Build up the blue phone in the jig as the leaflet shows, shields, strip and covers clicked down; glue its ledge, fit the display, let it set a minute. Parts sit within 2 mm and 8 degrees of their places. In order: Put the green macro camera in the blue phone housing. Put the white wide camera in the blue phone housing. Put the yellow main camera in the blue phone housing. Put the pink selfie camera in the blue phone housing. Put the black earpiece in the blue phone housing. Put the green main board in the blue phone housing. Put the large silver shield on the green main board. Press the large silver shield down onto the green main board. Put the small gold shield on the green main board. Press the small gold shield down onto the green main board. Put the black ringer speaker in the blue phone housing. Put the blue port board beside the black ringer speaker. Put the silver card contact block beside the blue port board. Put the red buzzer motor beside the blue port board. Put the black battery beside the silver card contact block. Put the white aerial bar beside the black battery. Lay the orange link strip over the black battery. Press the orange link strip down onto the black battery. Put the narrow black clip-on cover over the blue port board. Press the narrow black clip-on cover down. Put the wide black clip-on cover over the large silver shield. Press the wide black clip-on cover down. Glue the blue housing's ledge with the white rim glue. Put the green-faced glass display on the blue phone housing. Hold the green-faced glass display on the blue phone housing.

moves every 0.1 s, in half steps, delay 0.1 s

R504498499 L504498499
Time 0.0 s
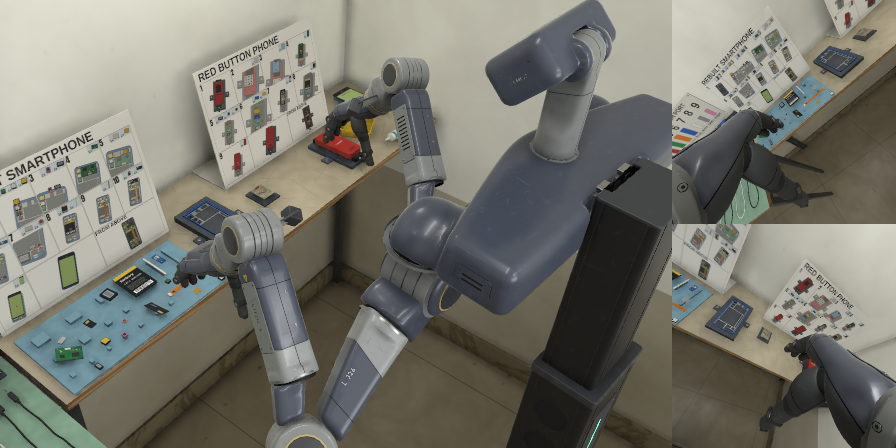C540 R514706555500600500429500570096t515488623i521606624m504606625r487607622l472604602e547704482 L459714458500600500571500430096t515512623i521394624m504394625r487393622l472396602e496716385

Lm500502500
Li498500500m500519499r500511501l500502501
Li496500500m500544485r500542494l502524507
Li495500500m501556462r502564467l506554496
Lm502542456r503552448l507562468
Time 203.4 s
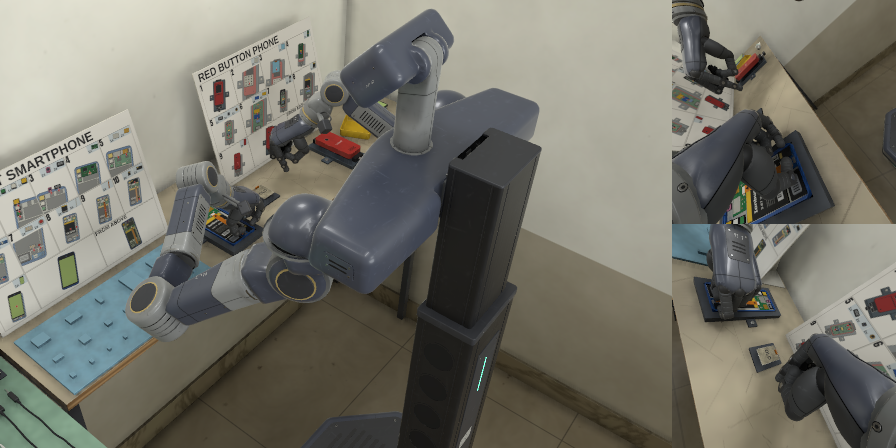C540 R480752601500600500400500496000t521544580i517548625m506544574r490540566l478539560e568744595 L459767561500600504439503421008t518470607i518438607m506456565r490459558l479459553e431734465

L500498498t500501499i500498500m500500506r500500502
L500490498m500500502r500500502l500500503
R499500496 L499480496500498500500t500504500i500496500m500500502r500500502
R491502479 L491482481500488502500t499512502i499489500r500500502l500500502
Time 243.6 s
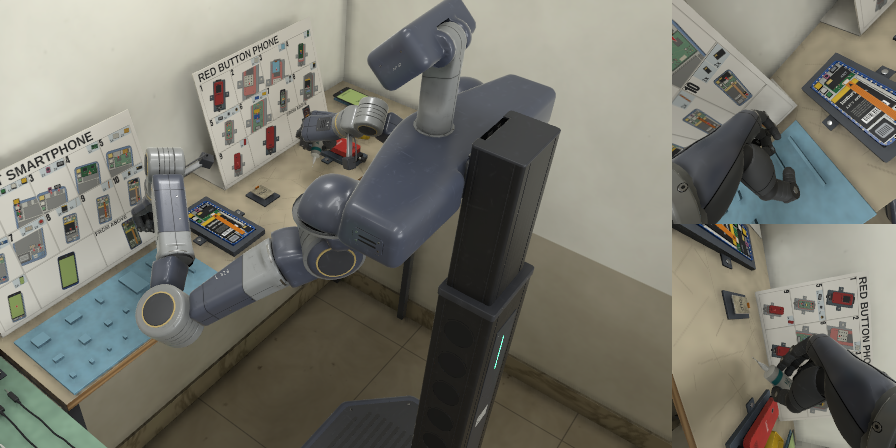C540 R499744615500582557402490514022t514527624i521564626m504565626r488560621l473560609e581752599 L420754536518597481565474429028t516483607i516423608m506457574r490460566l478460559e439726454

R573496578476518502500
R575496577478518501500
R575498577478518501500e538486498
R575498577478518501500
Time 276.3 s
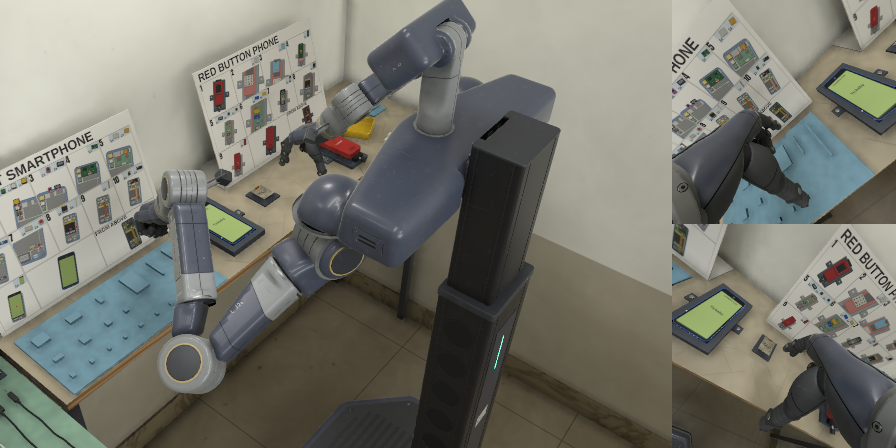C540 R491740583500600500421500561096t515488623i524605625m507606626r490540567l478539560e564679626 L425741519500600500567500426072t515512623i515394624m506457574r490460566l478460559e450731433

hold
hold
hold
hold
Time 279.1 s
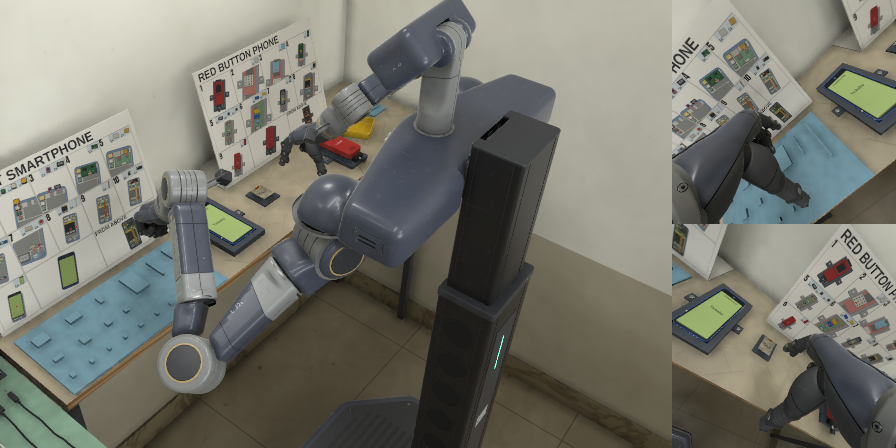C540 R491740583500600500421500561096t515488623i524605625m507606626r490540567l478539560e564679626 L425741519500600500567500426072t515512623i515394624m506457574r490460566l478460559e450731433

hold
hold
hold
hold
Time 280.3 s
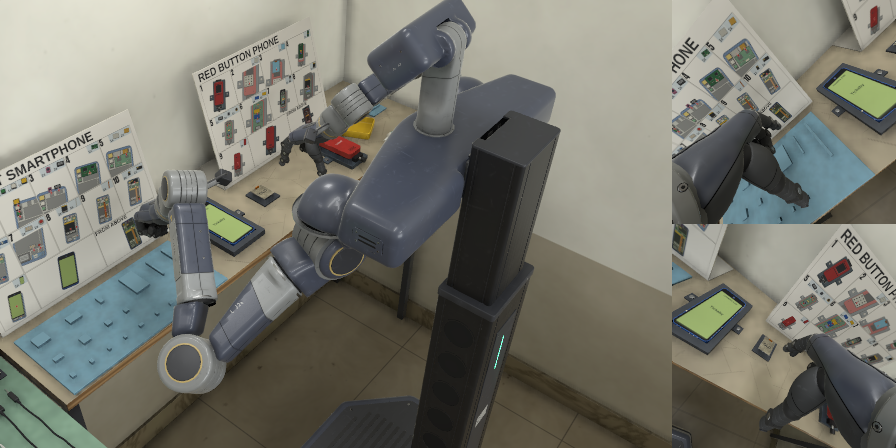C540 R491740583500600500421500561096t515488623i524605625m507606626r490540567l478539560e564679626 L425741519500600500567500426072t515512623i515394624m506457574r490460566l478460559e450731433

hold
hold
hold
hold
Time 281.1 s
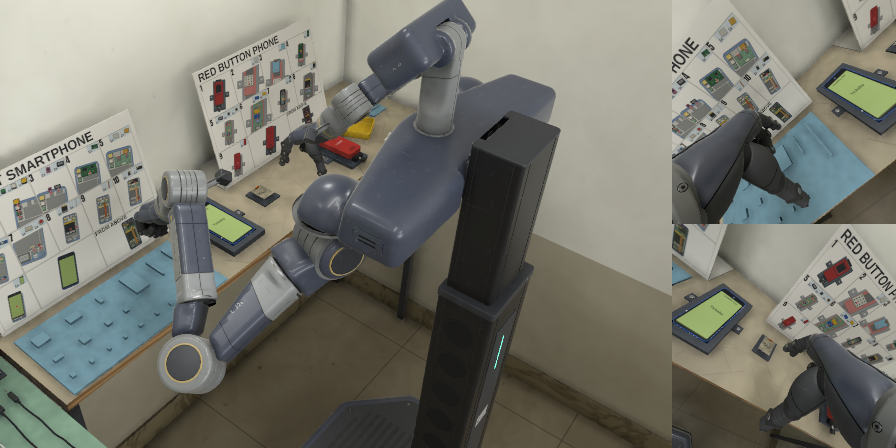C540 R491740583500600500421500561096t515488623i524605625m507606626r490540567l478539560e564679626 L425741519500600500567500426072t515512623i515394624m506457574r490460566l478460559e450731433

hold
hold
hold
hold
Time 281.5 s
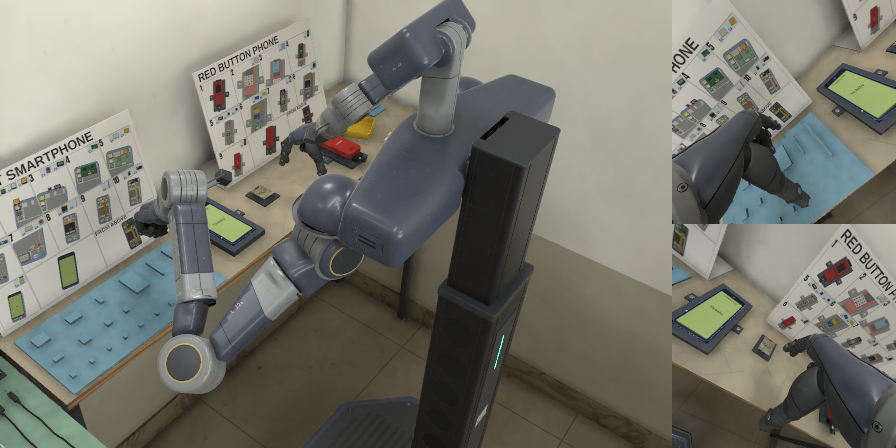C540 R491740583500600500421500561096t515488623i524605625m507606626r490540567l478539560e564679626 L425741519500600500567500426072t515512623i515394624m506457574r490460566l478460559e450731433

hold
hold
hold
hold
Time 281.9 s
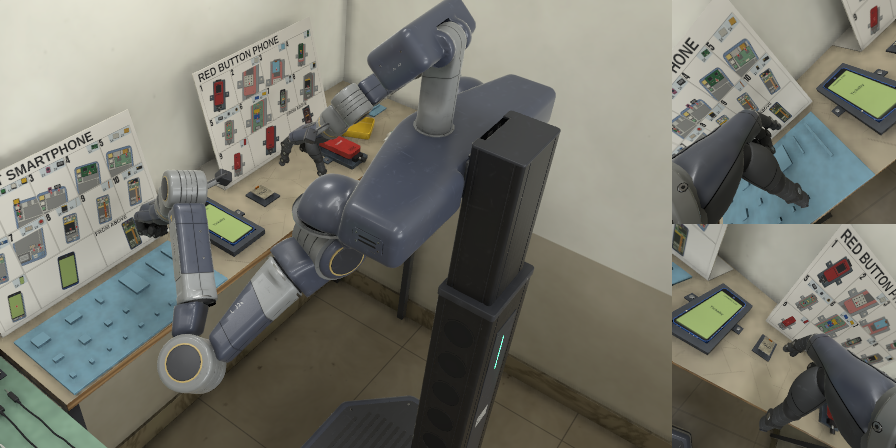C540 R491740583500600500421500561096t515488623i524605625m507606626r490540567l478539560e564679626 L425741519500600500567500426072t515512623i515394624m506457574r490460566l478460559e450731433

hold
hold
hold
hold
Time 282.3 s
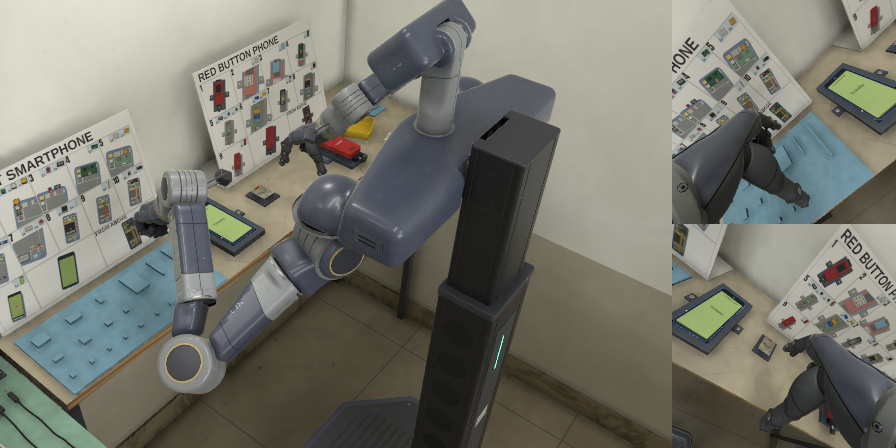C540 R491740583500600500421500561096t515488623i524605625m507606626r490540567l478539560e564679626 L425741519500600500567500426072t515512623i515394624m506457574r490460566l478460559e450731433

hold
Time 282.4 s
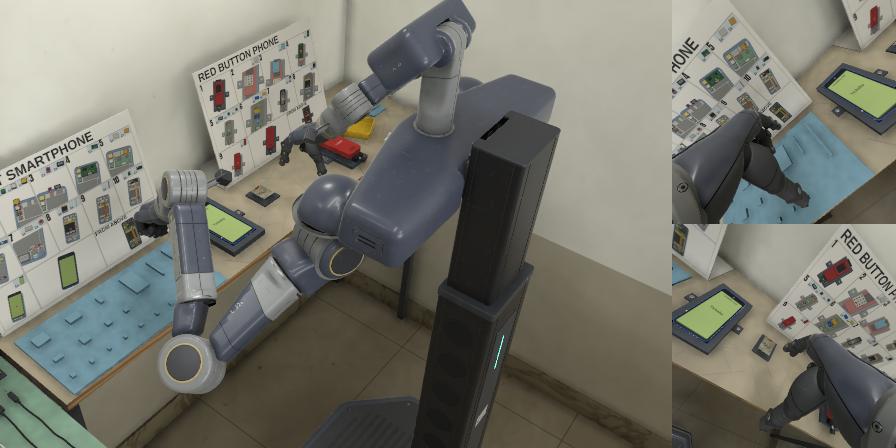C540 R491740583500600500421500561096t515488623i524605625m507606626r490540567l478539560e564679626 L425741519500600500567500426072t515512623i515394624m506457574r490460566l478460559e450731433

hold
hold
hold
hold
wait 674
done
